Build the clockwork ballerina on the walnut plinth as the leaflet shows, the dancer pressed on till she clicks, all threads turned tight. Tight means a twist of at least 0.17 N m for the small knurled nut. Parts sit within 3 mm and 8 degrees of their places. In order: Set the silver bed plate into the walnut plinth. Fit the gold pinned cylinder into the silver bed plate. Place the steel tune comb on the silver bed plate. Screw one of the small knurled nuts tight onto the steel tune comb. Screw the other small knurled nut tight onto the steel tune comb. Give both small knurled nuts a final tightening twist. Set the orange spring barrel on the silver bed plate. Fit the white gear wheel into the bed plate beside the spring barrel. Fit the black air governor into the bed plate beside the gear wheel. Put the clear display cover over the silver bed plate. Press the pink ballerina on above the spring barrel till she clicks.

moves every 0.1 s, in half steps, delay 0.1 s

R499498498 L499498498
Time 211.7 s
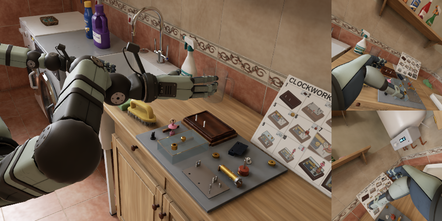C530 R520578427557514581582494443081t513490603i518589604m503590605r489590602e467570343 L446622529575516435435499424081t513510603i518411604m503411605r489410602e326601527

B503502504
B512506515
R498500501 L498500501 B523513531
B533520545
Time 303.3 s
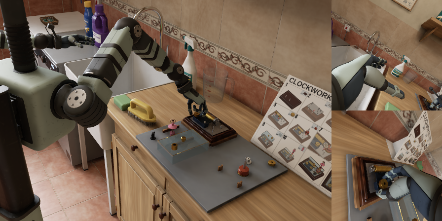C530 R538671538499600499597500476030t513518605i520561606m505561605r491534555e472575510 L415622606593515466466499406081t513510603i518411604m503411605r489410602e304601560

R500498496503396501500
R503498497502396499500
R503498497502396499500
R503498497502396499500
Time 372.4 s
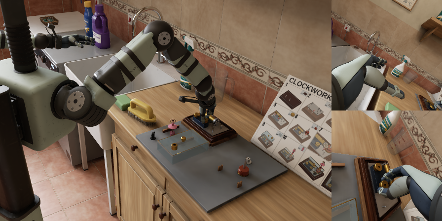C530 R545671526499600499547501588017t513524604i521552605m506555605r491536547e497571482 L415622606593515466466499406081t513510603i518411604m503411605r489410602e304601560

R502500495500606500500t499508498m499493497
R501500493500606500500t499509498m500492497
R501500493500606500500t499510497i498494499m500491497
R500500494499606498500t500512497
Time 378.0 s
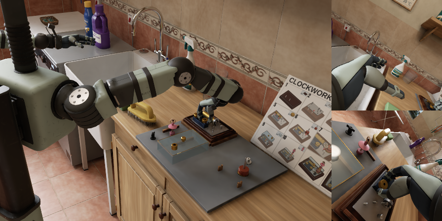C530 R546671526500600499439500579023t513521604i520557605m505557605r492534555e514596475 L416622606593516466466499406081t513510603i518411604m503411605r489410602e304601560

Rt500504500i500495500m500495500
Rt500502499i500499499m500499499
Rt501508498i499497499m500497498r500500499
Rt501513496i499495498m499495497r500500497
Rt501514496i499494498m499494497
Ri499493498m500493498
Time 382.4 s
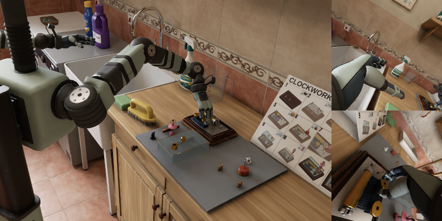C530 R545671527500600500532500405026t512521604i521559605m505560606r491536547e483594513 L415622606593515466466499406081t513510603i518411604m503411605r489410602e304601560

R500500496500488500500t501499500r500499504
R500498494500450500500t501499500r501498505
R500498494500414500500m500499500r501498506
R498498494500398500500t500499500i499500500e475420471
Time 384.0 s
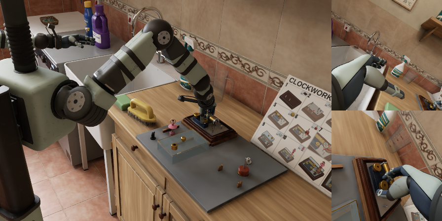C530 R545671526499600499536501593030t513519604i520561605m505560605r492534555e498571481 L415622606593516466466499406081t513510603i518411604m503411605r489410602e304601560

R501500497500396500500
R499500498500400500500
R498500496500410500500
R500500494500444500500
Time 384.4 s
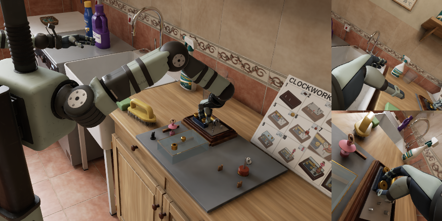C530 R545671527499600500461500592030t513518604i520561605m505560605r492534555e510587476 L415622606593516467466499406081t513510603i518411604m503411605r489410602e304601560

R501500493500480500500
hold
hold
R496498500
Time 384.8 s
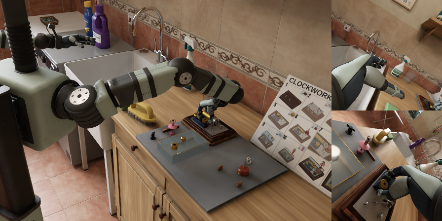C530 R546671526499600500439500579030t513518604i520561605m505560605r492534555e514596475 L416622606593516466466499406081t513510603i518411604m503411605r489410602e304601560

hold
hold
hold
Rt500501500i500498500m500499500
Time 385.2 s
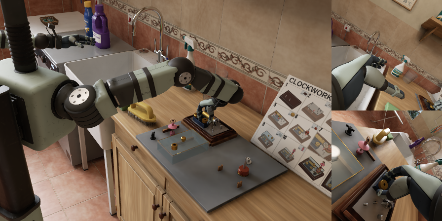C530 R545671526499600499439500580030t513518604i520561605m505560605r492534555e514596475 L416622606593516466466499406081t513510603i518411604m503411605r489410602e304601560

Rt500504500i500495500m500496500
Ri500495500m500496500
Rt500504500i500494500m500496500
Rt500504500i500494500m500496500
Rt500499500i500496500m500496500
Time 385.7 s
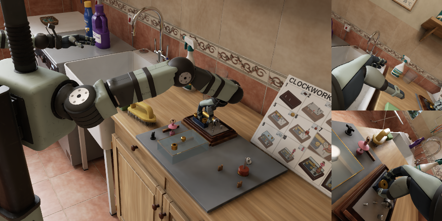C530 R545671526499600499439500580022t513521604i520556606m505557605r492534555e514596475 L416622606593516466466499406081t513510603i518411604m503411605r489410602e304601560

Ri500500499m500495500
Rt500504499i500496499m500499500
Rt501511497i499494498m500498498r500500498
Rt501515496i499492498m500497497
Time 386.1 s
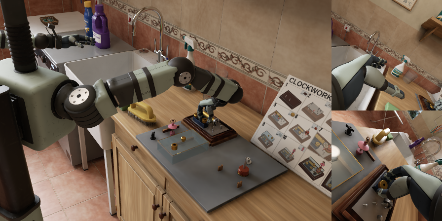C530 R545671526499600500439500580021t513520604i520554605m505554606r492534555e514596475 L415622606593516466466499406081t513510603i518411604m503411605r489410602e304601560

Rt501511497i499494498m500497498r500500497
Rt501510498
Ri499493498m500496499r500500498
Rt501510498r500500498
R497498499500506500500t501511498r500500498
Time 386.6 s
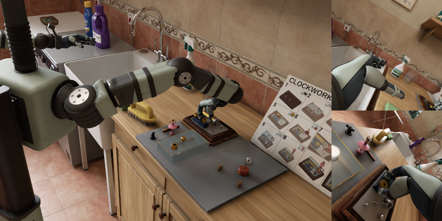C530 R545671526499600499439500580019t513523604i520554605m505554604r492534552e514596475 L416622606593516466466499406081t513510603i518411604m503411605r489410602e304601560

R496498502500540500500r500500498
R496496500500578500500t502512497r500500498
R497496499500598500500t502514496r500501498
R497496499500604500500i499494498m499495498
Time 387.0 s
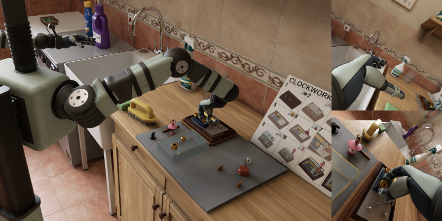C530 R545671526499600499465500594019t512522605i520553605m505554605r492534549e509586477 L416622606593516466466499406081t513510603i518411604m503411605r489410602e304601560

R497496499499604498500t504515496i499493498r500501499
R499498498499604498500m500494498r500501499
R497498499500604500500
R497498499500604500500t504513496i498492498r500501499
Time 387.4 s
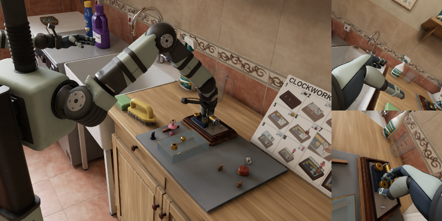C530 R545671526499600499539501592018t512523604i521553605m505555605r492535548e497571482 L416622606593516466466499406081t513510603i518411604m503411605r489410602e304601560

R497498499500604500500
R496498500498606501500
R496500500498606501500
R498500501499606498500
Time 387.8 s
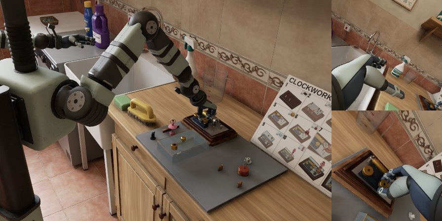C530 R545671526499600499592501539018t513524604i521554606m506555605r492536547e484567494 L415622606593516466466499406081t513510603i518411604m503411605r489410602e304601560

R498498501499606498500
R498498501500606500500
R498500501500606500500
R498500501500604500500
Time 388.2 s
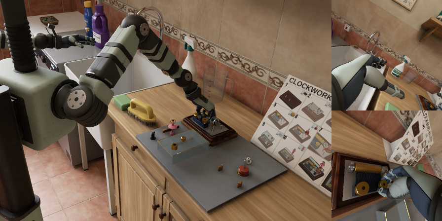C530 R545671526500600499593500463018t513524604i521554606m506555605r492536547e478574505 L415622606593515466466499406081t513510603i518411604m503411605r489410602e304601560

R498500501500604500500
R498500501501600502500
R498500501501564502500
hold
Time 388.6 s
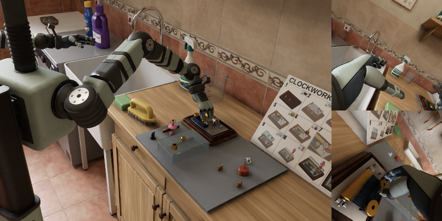C530 R545671526500600499541499409018t513524604i521554606m506555605r492536547e482591513 L415622606593516466466499406081t513510603i518411604m503411605r489410602e304601560

R496498502500502500500
hold
Rt503512497i498490497m499493497
Rt502509498i498491498m499494498
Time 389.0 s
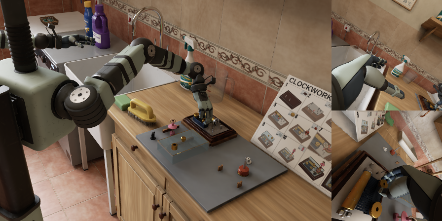C530 R545671526500600499531499405018t513524604i521554606m506555605r492536547e483594514 L415622606593516466466499406081t513510603i518411604m503411605r489410602e304601560

Rt501504499i499497499m500498499
Rt500499500i500501500m501500500
Rm501501500
Rt500499500
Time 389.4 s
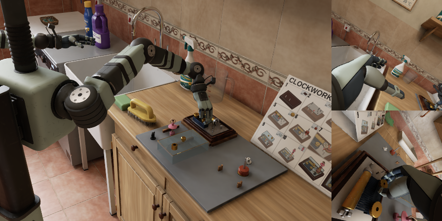C530 R545671526500600499531499405020t513524604i521556606m505556605r492536547e483594514 L415622606593516466466499406081t513510603i518411604m503411605r489410602e304601560

Rt500498500i500500499m500500499
Rt500497500i500501499m500502499
Rt500495500i499505499m500504499r500499502
Ri499505499r500499504
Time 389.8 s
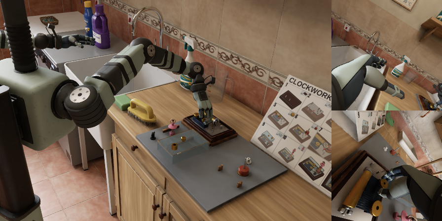C530 R545671527500600499532499405025t513522604i521559606m506559605r492536547e482594514 L415622606593516466466499406081t513510603i518411604m503411605r489410602e304601560

Rt499497500i498504499r500499504
R500500496500496500500i499500500m500500501r500499505
R501500493500462500500r500499504
R501498493500422500500i500498500r500499504
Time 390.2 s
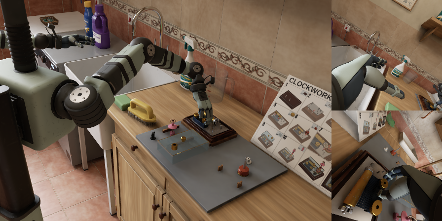C530 R545671527500600499536499407031t513518604i519562605m506562605r492534552e482594514 L415622606593515466466499406081t513510603i518411604m503411605r489410602e304601560

R500496494503400501500e477416470
R498498494503396501500
R498498496502396499500
R499500498500396500500
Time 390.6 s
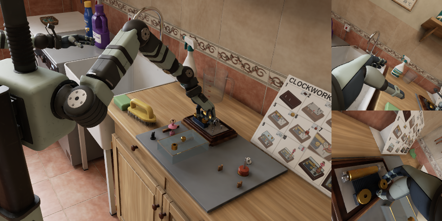C530 R545671526499600499589500454031t512518604i519561605m506561606r492534555e478578508 L415622606593515466466499406081t513510603i518411604m503411605r489410602e304601560

R501500497500398500500
R501500497502396499500
R503500497503396501500
R503498497503396501500
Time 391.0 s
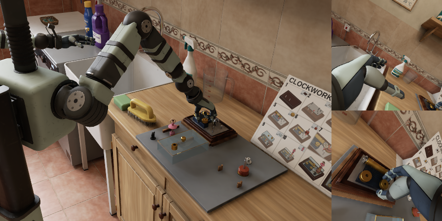C530 R544671526499600499596501528031t512518604i519561605m506561606r492534555e481568498 L415622606593515466466499406081t513510603i518411604m503411605r489410602e304601560

R503498497502396499500
R503498497502396499500
R503500497500394500500
R503500497500394500500
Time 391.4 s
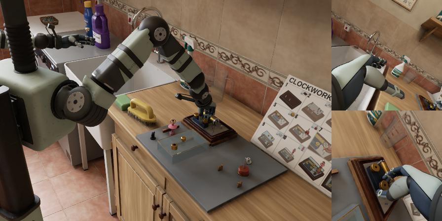C530 R545671526499600500550501587031t512518604i519561605m506561606r492534555e494569484 L415622606593516466466499406081t513510603i518411604m503411605r489410602e304601560

R501500497500394500500
R501500497500396500500
R499500498501398502500
R499500498501402502500
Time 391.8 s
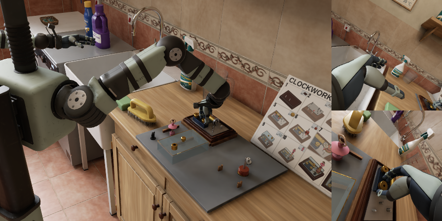C530 R545671527499600499475500597031t512518604i519561605m506561606r492534555e506581478 L415622606593516467466499406081t513510603i518411604m503411605r489410602e304601560

R502500495500434500500
R501498493499474498500
hold
R495496498500500500500
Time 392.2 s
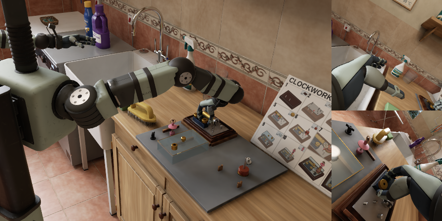C530 R546671526499600499439500579031t512518604i519561605m506561606r492534555e514596475 L416622606593516466466499406081t513510603i518411604m503411605r489410602e304601560

hold
hold
hold
hold
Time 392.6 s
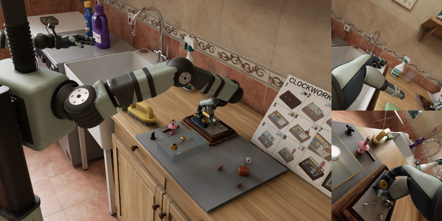C530 R545671526499600499439500580031t512518604i519561605m506561606r492534555e514596475 L416622606593516466466499406081t513510603i518411604m503411605r489410602e304601560

Rm500498499
Rt500503500i500497500m500495499
Rt500504501i500496501m500494500
Rt500504500i500496500
Rt500504500i500495500m500495500
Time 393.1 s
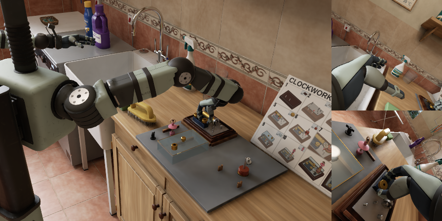C530 R545671526499600499440500580025t513520605i519558606m506556605r492534555e514596475 L415622606593516466466499406081t513510603i518411604m503411605r489410602e304601560

Rt500505500i500494500m500494500
Rt500502500m500499500
Ri500500499m499498499
Rt501508498i500498499m499496498r500500499
Rt501513496i499496498m499493497r500500497
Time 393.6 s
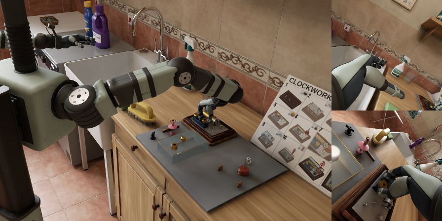C530 R545671526499600499439500580020t513522605i520555605m505554606r492534555e514596475 L415622606593516466466499406081t513510603i518411604m503411605r489410602e304601560

Ri499495498
Rt501513496i499493498m500493497
Rt501512497r500500498
Rr500500498
Rr500500498
R496500500500528500500
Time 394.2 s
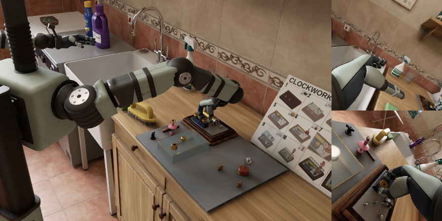C530 R545671526499600499439500580018t513523604i520554605m505554605r492534551e514596475 L416622606593516466466499406081t513510603i518411604m503411605r489410602e304601560

R496500500501570502500i499494499m500493498r500500498
R497498497500596500500
R498498496499604498500t502515496r500501498
R498500496499604498500m500493497
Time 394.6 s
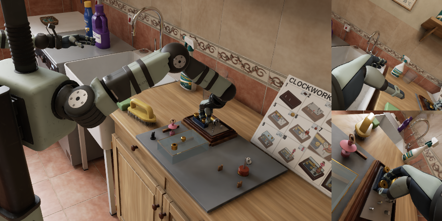C530 R545671526498600500478500597018t512523604i520553605m505553605r492534549e507583478 L416622606593516466466499406081t513510603i518411604m503411605r489410602e304601560

R497500497500604500500i499494498r500501499
R497500497500604500500r500501499
R497502497498604501500
R497502497498606501500
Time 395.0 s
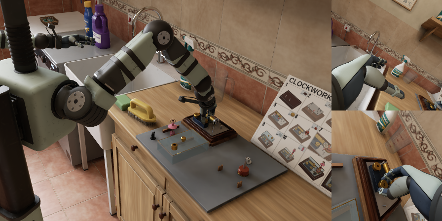C530 R545671526499600500551501586018t511524604i520554605m506554605r492535548e495570484 L415622606593516466466499406081t513510603i518411604m503411605r489410602e304601560

R497500499500606500500
R497502499500606500500
R497502499498604501500
R497500499498606501500
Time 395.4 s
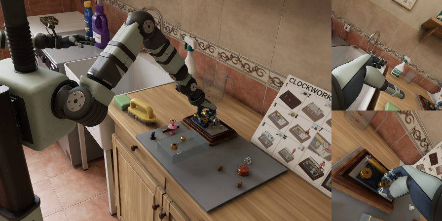C530 R545671526499600500597501526018t512524604i520554605m506554605r492535547e482568497 L415622606593515466466499406081t513510603i518411604m503411605r489410602e304601560

R497502499500606500500
R499502498499606498500
R499500498500604500500
R500500500500604500500
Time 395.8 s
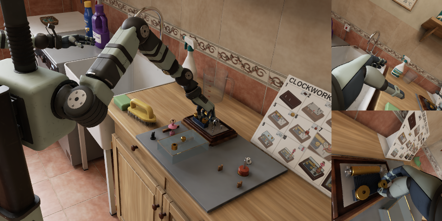C530 R545671526500600500587500451018t512524604i520554605m506554605r492535547e478577507 L415622606593515466466499406081t513510603i518411604m503411605r489410602e304601560

R500502500500604500500
R498502501501576502500
R498500501501534502500
R498500501t504513496i499492498m499491497r500501499
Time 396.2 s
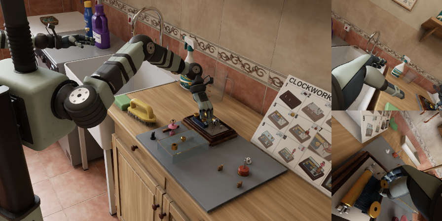C530 R545671526500600500535499406018t512524604i520554605m506554605r492535547e483593513 L415622606593516466466499406081t513510603i518411604m503411605r489410602e304601560

hold
Rt503512497
Rt500506499i499496499m500496499
Rt499500500i499500500m501500500r500499501
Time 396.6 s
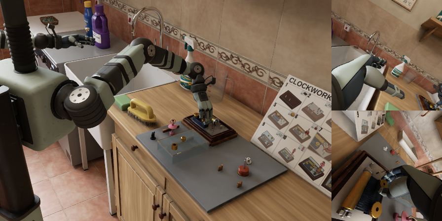C530 R545671526500600499531499405017t514525604i520555606m505554606r492536547e483594513 L415622606593515466466499406081t513510603i518411604m503411605r489410602e304601560

Rt499499500m501501500
Rt499499500i500501500
Rt499499500m500500499
Rt499498500i500501500m500501500
Rt500495500i500504499m500505499r500500501
Rr500499504
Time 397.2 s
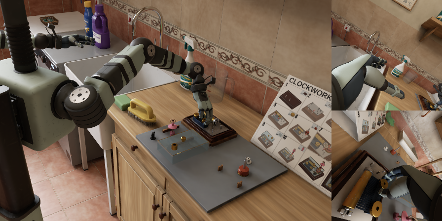C530 R545671526500600499532499405023t512522604i520558606m506558606r492535547e483594514 L415622606593515466466499406081t513510603i518411604m503411605r489410602e304601560

Ri500504499m499504499r500499504
Ri500501500m499501500r500499505
R500498494500474500500m500499500r500499504
R501498491500432500500r500499504
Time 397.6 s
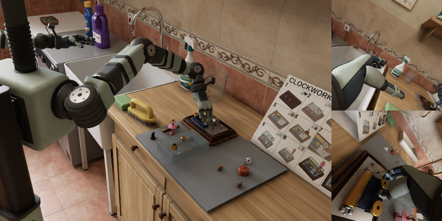C530 R545671527500600499534499406031t512518604i520562605m505562605r492534552e483594514 L415622606593515466466499406081t513510603i518411604m503411605r489410602e304601560

R500498494500404500500i500499500r500500502
R498498494502398499500
R498498496502398499500e481438469
R501500497500396500500
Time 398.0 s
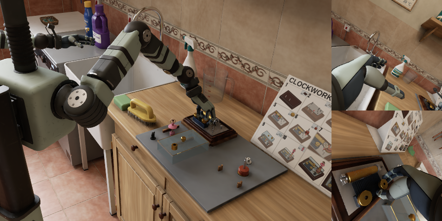C530 R545671526500600499586500449030t512518604i520561605m506561605r492534555e479579508 L415622606593515466466499406081t513510603i518411604m503411605r489410602e304601560

R502500499500396500500
R501500497502398499500
R500500496503396501500
R500498496503396501500
